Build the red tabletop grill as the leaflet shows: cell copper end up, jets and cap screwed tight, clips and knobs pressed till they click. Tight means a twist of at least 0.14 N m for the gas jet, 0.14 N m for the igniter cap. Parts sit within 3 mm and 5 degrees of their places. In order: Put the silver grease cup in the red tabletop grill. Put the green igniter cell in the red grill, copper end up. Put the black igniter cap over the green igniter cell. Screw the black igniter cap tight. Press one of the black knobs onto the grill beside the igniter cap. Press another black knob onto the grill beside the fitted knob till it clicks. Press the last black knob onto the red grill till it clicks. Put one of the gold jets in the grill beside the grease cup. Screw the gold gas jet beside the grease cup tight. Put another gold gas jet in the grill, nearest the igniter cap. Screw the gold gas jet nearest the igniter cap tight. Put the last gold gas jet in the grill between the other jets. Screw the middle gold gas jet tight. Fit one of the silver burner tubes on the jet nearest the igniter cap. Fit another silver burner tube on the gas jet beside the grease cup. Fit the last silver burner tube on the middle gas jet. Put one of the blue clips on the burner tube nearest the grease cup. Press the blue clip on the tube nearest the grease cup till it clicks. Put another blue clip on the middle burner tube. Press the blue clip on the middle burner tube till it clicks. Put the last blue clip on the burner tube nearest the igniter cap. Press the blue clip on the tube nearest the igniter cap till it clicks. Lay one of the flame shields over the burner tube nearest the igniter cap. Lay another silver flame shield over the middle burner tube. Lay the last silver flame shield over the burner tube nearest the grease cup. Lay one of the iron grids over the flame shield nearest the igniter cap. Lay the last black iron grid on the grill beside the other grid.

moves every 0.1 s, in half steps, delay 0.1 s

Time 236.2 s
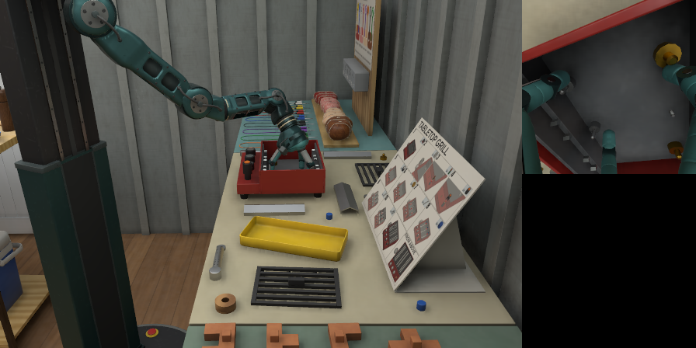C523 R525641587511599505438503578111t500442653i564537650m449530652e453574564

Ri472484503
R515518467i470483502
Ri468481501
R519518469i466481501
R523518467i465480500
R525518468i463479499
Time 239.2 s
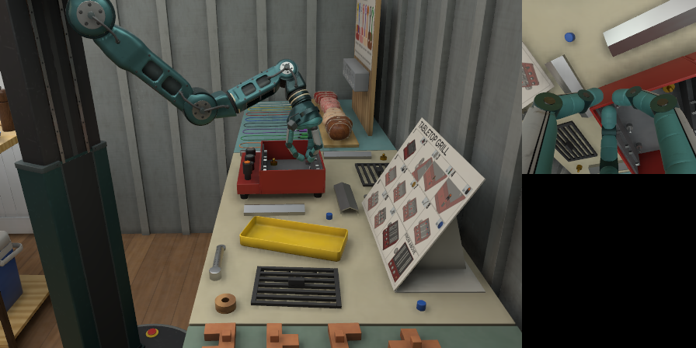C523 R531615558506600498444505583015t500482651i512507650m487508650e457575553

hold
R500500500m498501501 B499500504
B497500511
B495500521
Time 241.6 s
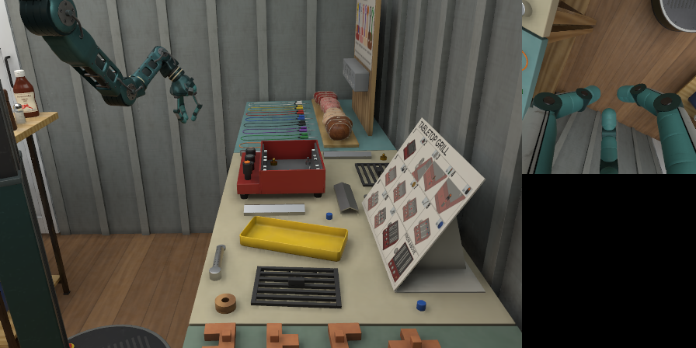C523 R422615672505600504400505501024t500480653i517510652m482510653e382575609

R504500499 B492499533
B495499523
B497499514
R504500499500502500500 B500499505
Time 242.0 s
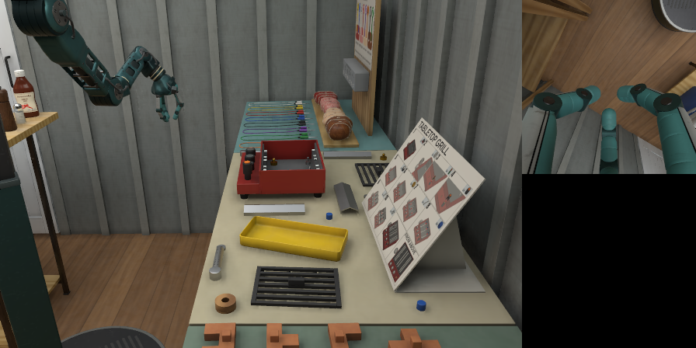C523 R409615676505600504400505493024t500480653i517510652m482510653e376575610

B506499498
R502500500 B514499492
B523499488
B531499486
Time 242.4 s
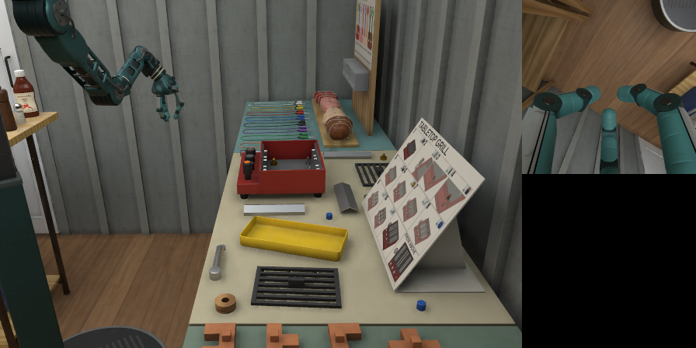C523 R412615676506600504400506494024t500480653i517510652m482510653e378575611

B539499483
B547499479
R504502501 B553499474
B559498469
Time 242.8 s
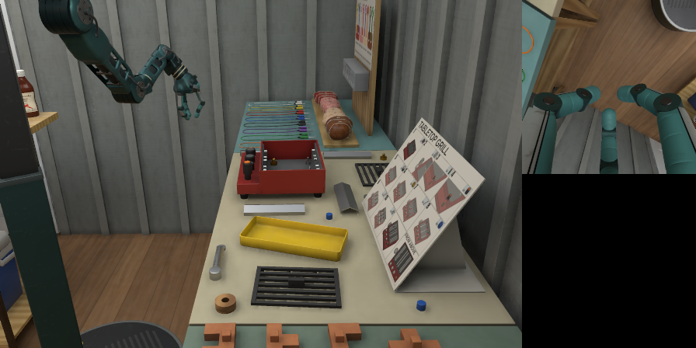C523 R437615681506600504400506501024t500480653i517510652m482510653e402575619

B563498465
R504500498 B567498464
B570498463
B573498460
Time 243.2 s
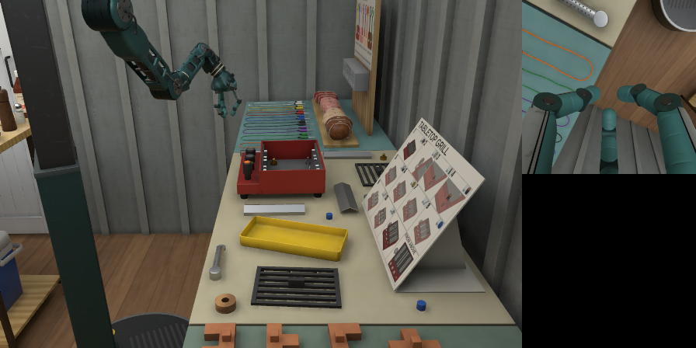C523 R475615684506600503401505512024t500480653i517510652m482510653e434575626

B574498459
B573497458
B571497458
B570498461
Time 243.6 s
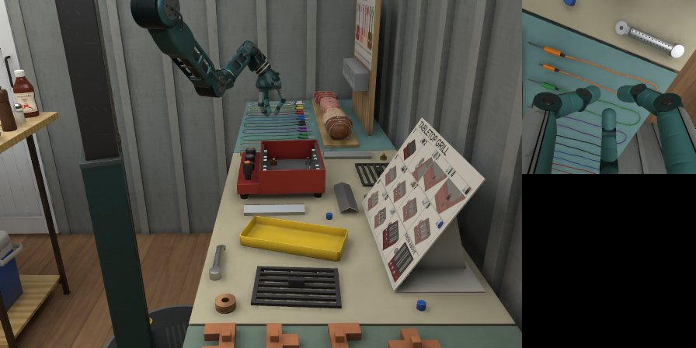C523 R519616683506600502403505524024t500480653i517510652m482510653e471575630

B567498464
B562498464
B557498466
B551498471
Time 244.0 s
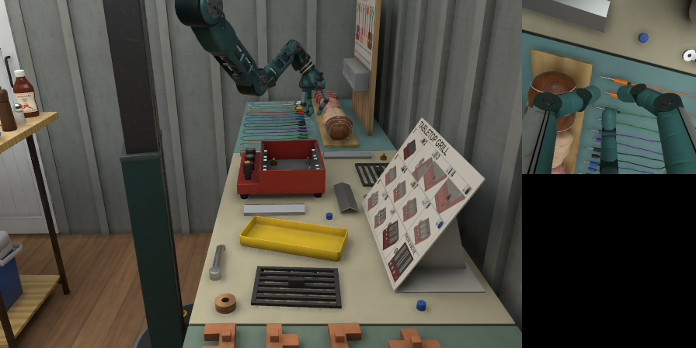C523 R553616678506600502406505533024t500480653i517510652m482510653e495575630

B545499475
B537499480
B530499484
R494498501 B521500489
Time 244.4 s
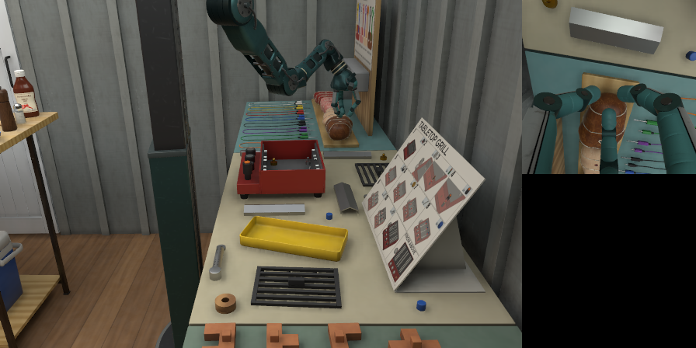C523 R579616671506600501409505540024t500480653i517510652m482510653e518575629

B513500495
hold
hold
hold
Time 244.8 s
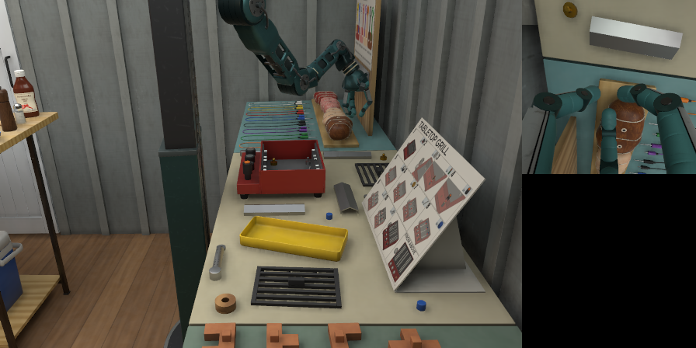C523 R587616670506600501409505542024t500479653i517510652m482510653e525575628

hold
hold
hold
hold
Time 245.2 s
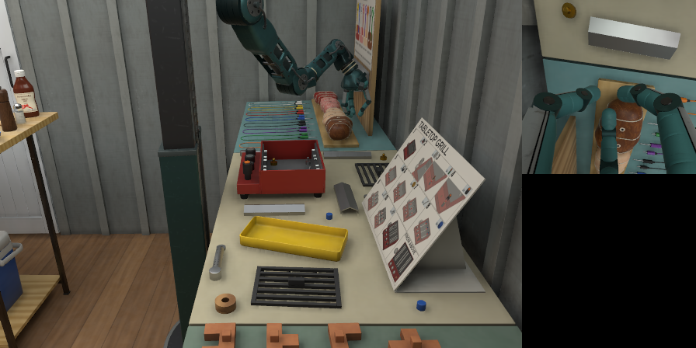C523 R587615670506600501410505542024t500479653i517510652m482510653e525575628

hold
hold
R517514479500504500500
R537532454499506498500
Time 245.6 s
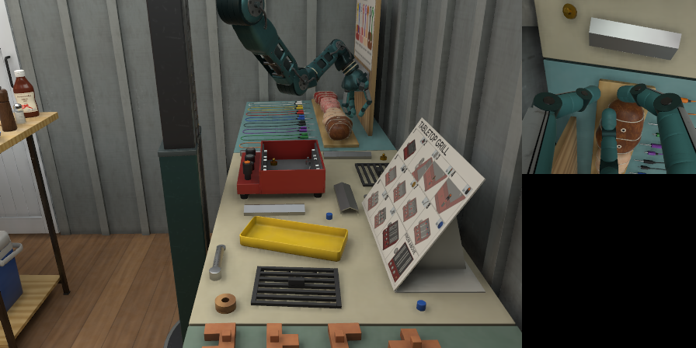C523 R587615670506600501410505542024t500479653i517510652m482510653e525575628

R552546434498508499500
R560550425498510499500
R560550423499510498500
R557548430501508498500
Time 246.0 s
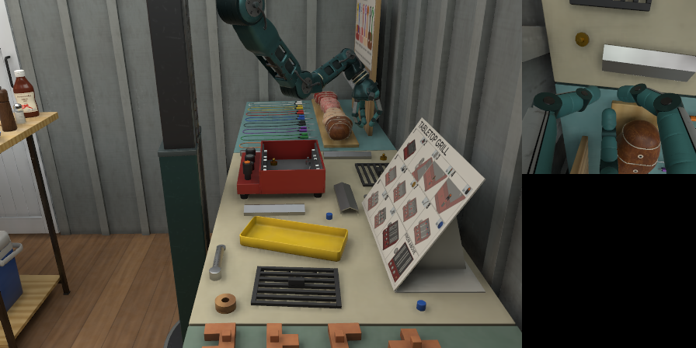C523 R596624657507600499412506548024t500479653i517510652m482510653e529577622

R552544446502506499500
R546540462
R530536479500502500500
R514532492
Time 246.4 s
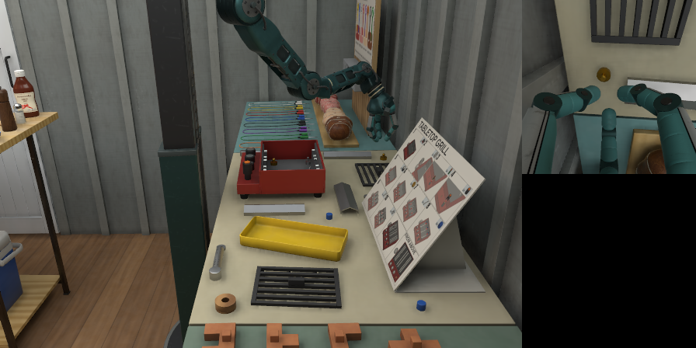C523 R607633646507600500414506551024t500479653i517510652m482510653e534576617

R506518498
R500506500
hold
R498500501
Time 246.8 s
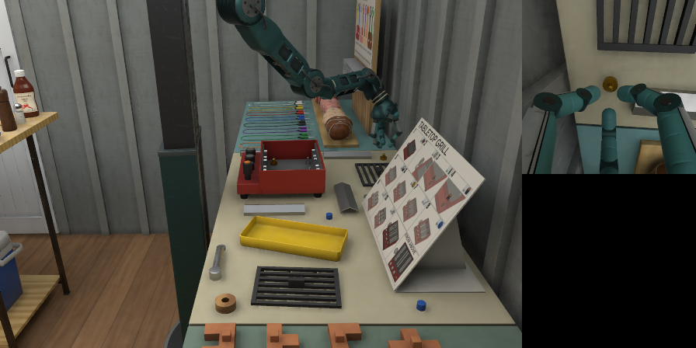C523 R609638645507600500415506552024t500479653i517510652m482510653e536574617

hold
R501504504
R502510508
R502524506
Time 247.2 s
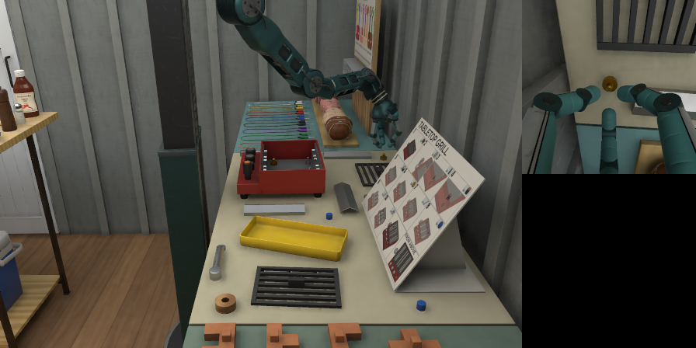C523 R609638645507600500415506552024t500479653i517510652m482510653e537574617

R501536502
R500538500
R502534499
R502524499
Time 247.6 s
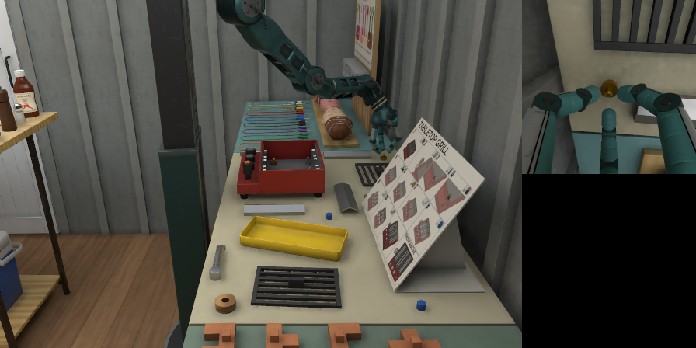C523 R609644646507600499415506552024t500479653i517510652m482510653e538572619

R500516500
R498510501
hold
hold
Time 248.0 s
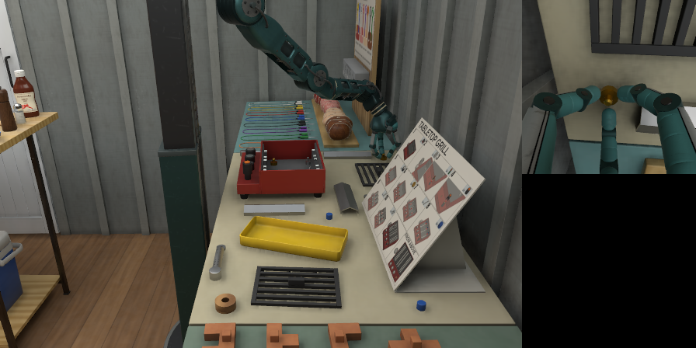C523 R609649646507600500415506552024t500479653i517510652m482510653e539570620

hold
Rt500505500i496498500m505497500
hold
Rt500505500i496498500m505497500
Rt500505500i496497500m505497500
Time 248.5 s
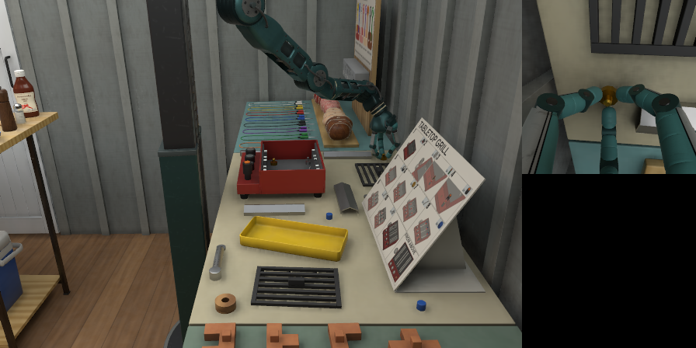C523 R610649646507600500415506552017t500484653i515509652m486508653e539570620

Rt500505500i496497500m501499500
Rt500505500i500500499
Rt500506497i493496496m508495496
Rt500506496i492495495m510494495
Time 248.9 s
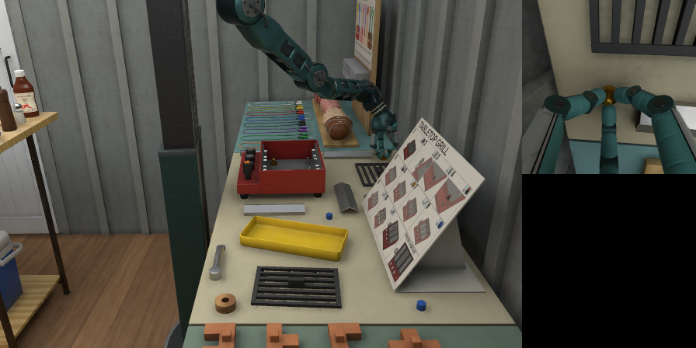C523 R610648646507600500415506552013t500487653i513508653m487507653e539570619

R500492500t500507496i490494496m511494495
R500472500t500507496i489494495m511493494
R499450498t500507496i488493494m512493493
R493434496502500499500t500508496i487493493m513492492
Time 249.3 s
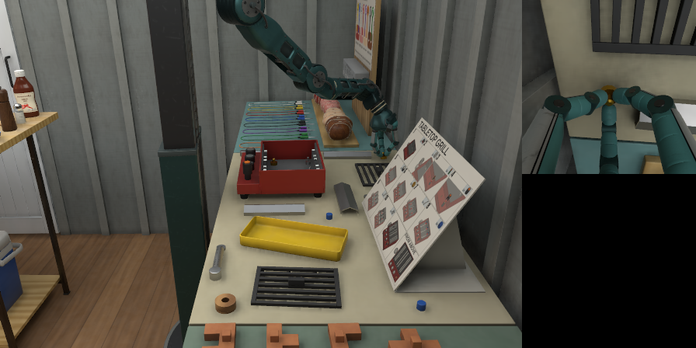C523 R610646646507600500415506552009t500489652i512507653m489507653e538571619

R482430486502500501500t500509496i486492492m514492492
R469436469503498503500m516491491
R464440446505496505500t500511495i484491491m517490490
R470438423505494505500t500511494i483490490m518490489
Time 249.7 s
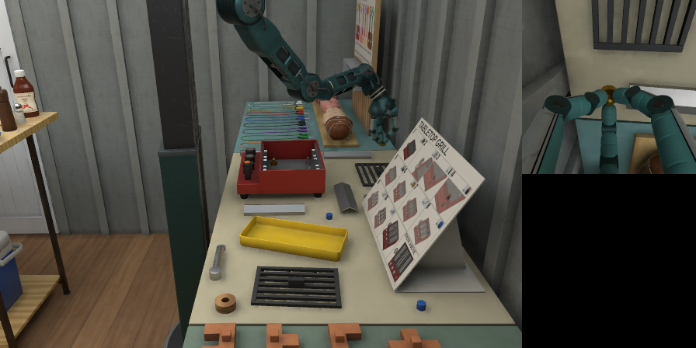C523 R606632643507600501414505552009t500489652i512507653m489507653e533578614

R479438410506494507500t500512494i482490489m519489488
R485442409504494507500t500513493i481489488m520489487
R487450416504494505500t500514492i480489487m521488486
R487458429503496503500i479488486m522488485
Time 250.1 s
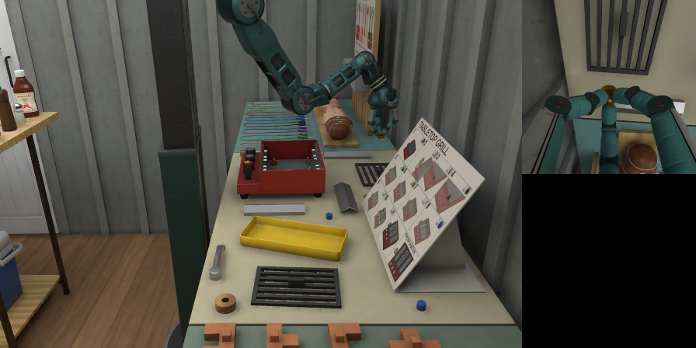C523 R601619626503600506412500548009t500489652i512507653m489507653e528585604

R488472449501498504500t500515491i478487485m523487484
R494488477
Rt500517490i476486483m525486482
R502500501
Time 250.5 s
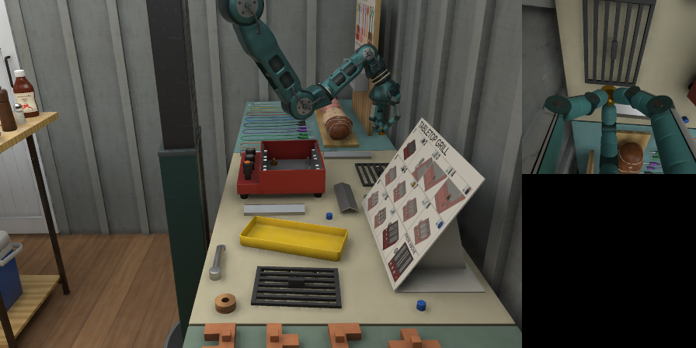C523 R598613615501600507411498546009t500489652i512507653m489506653e528586599

Rt500518489i474485481m526485480
Rt500519488m527484479
Rt500520488i473484479m528484478
Rt500521487i472484478m529483477 B495500502
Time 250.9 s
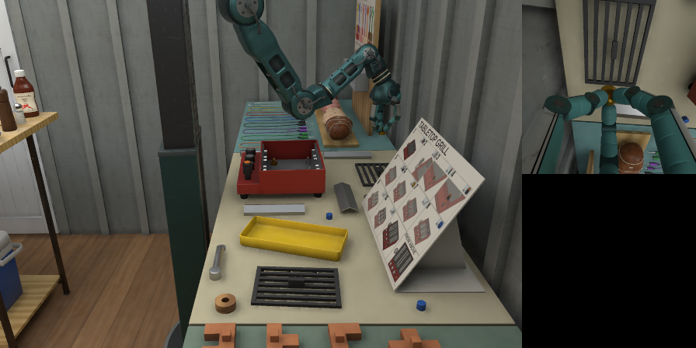C523 R599613615501600507411497546009t500489652i512507653m489506653e528586599

Ri471483477m530483476 B485500506
Rt500522486i470483476m531482475 B473500511
B463499516
Rt500524485i468482474m532481473 B454499520
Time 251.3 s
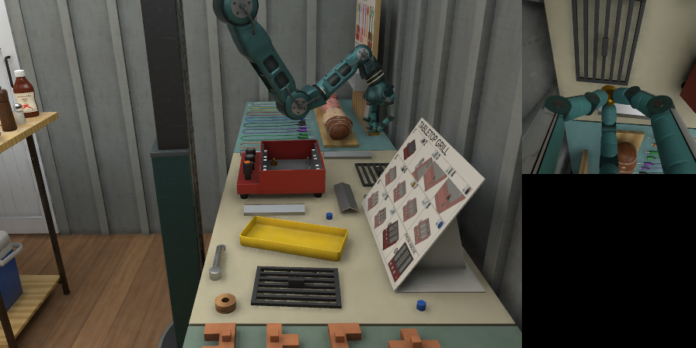C523 R592614617500600507410497544009t500489652i512507653m489506653e522586599

Rt500524484i468481473m533481472 B446499522
Rt500525483i467481472m534480471 B439499524
Rt500526483i466480471m535480470 B435498528
R498498500t500526482i465480470m535480468 B432498530
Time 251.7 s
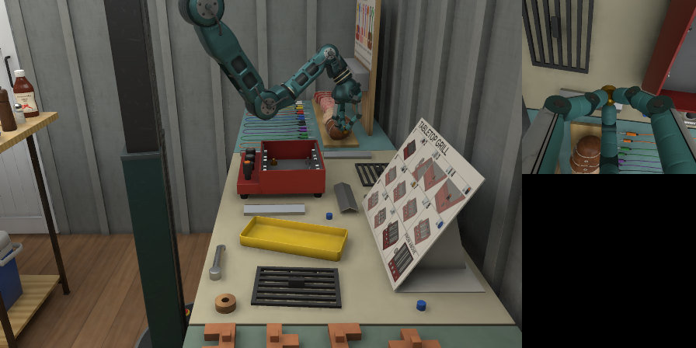C523 R561613624500600507407497537009t500489652i512507653m489506653e492586601

B430498529
B430498528
B433498527
B437498525
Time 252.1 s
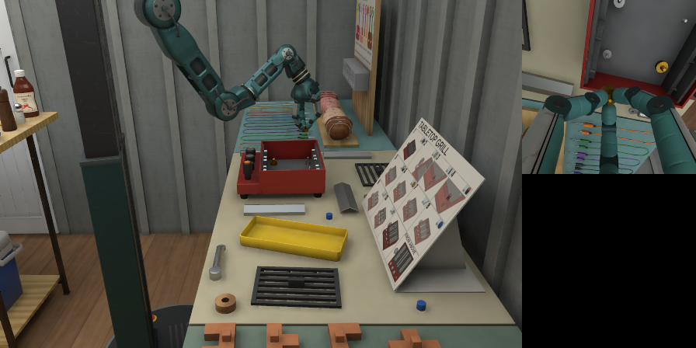C523 R531613629500600507405498530009t500489652i512507653m489506653e469586600

B443499523
B451499520
B460499517
R504502498 B470499513
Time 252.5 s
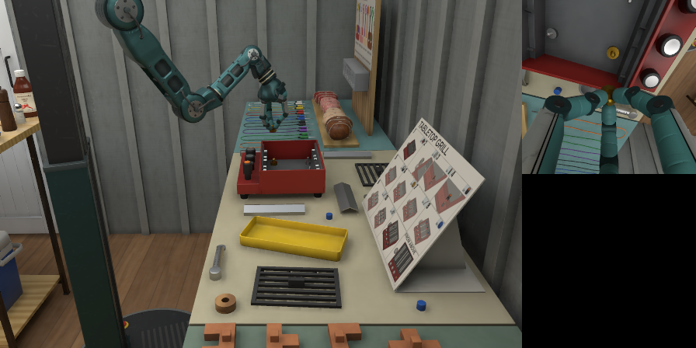C523 R503613631499600507403498523009t500489652i512507653m489506653e439586597

B480500507
R506504500
hold
hold
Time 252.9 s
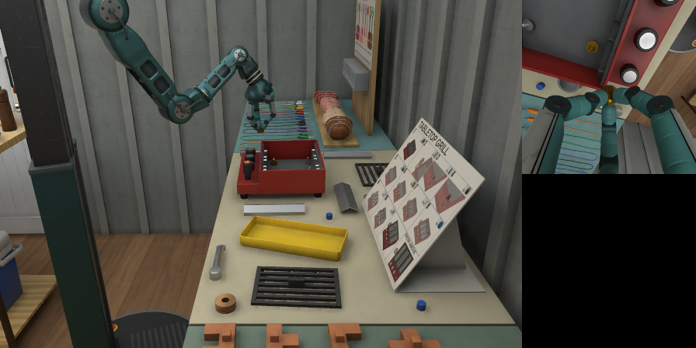C523 R498613630499600507402498522009t500489652i512507653m489506653e434586596

hold
R498498500
hold
hold
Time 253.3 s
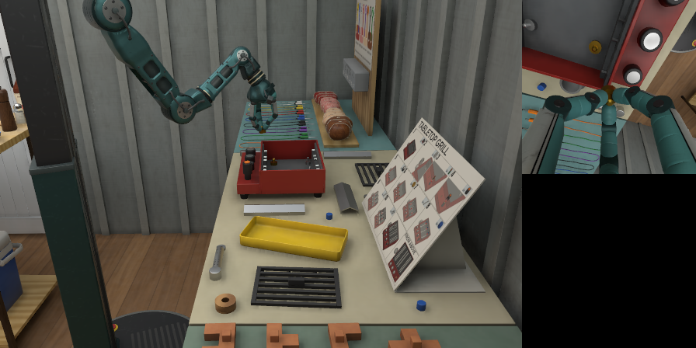C523 R498613630499600507402497522009t500489652i512507653m489506653e434586596

hold
hold
hold
hold
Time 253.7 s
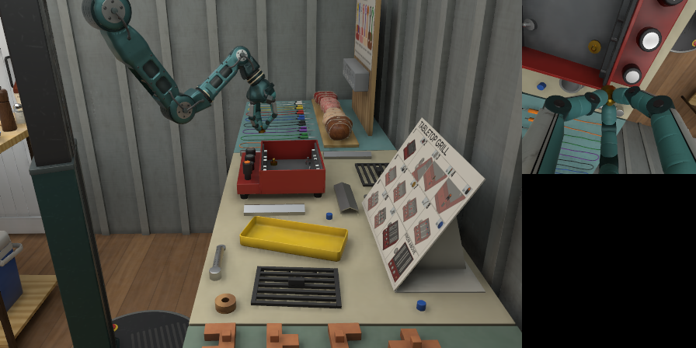C523 R498613630499600507402497522009t500489652i512507653m489506653e434586596

R508498474498496502500
R519498444496490504500
R529498420496486504500
R535502408496484506500
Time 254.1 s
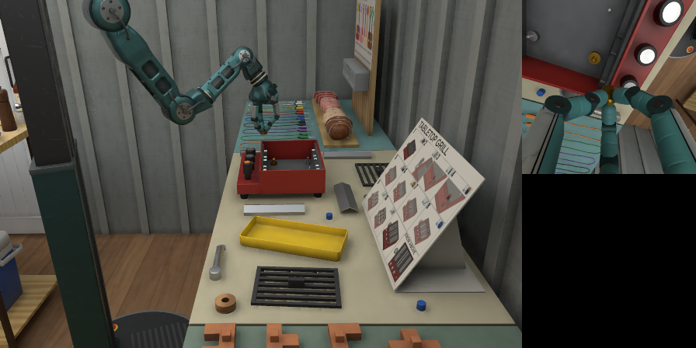C523 R501613623497600505402496517009t500489652i512507653m489506653e435586594

R535516404494482506500
R529534412494482506500
R515558442496486504500
R508574472498490502500
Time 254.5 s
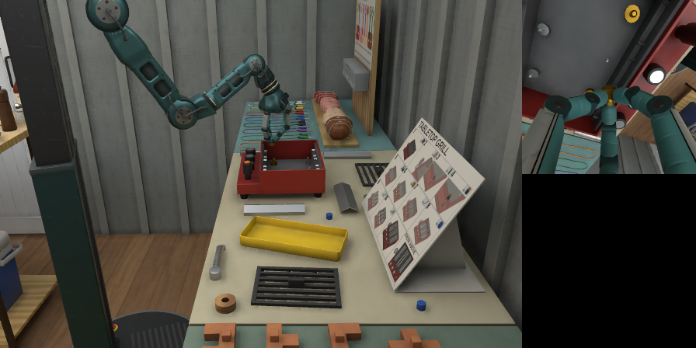C523 R507618604492600501400492505009t500489652i512507653m489506653e438587586

R502574492
R500564500
R498552500
R498538500
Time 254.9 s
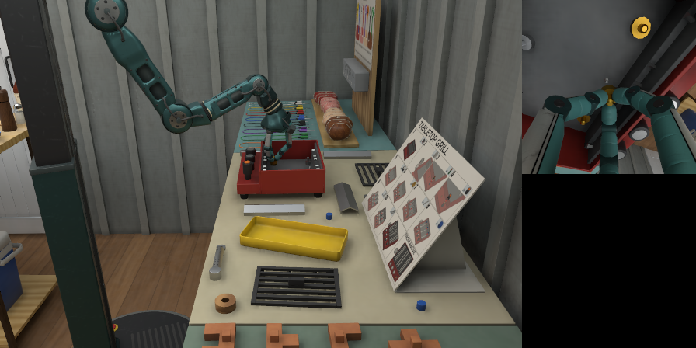C523 R508633602491600500400491502009t500489652i512507653m489506653e435589583

R500520500
hold
hold
hold
R502504500502500510500
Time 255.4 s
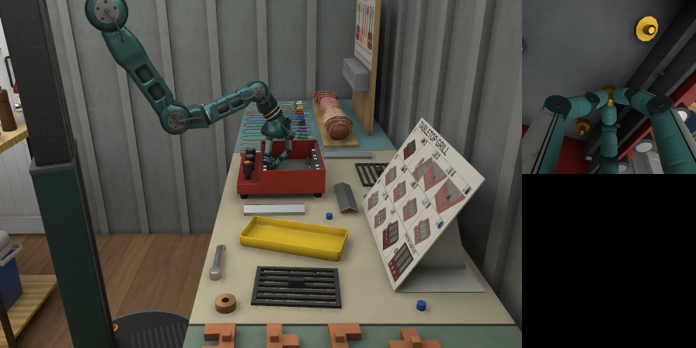C523 R508636602491600500400491502009t500489652i512507653m489506653e434590582

R506508500504500518500
R508512500502500516500
R504514500
R500514500500500500500
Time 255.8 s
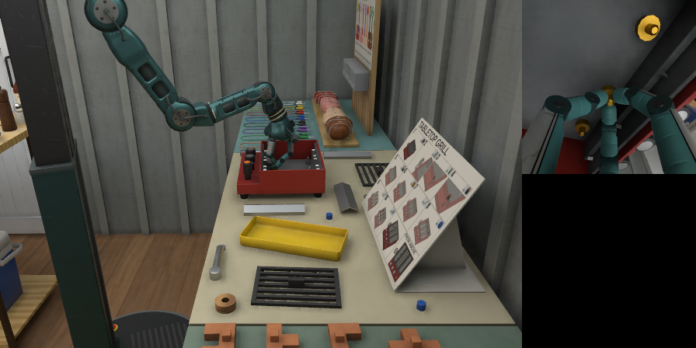C523 R508638602482598502402482502009t500489652i512507653m489506653e439587583

R498514500
R498512500
R498514500
hold
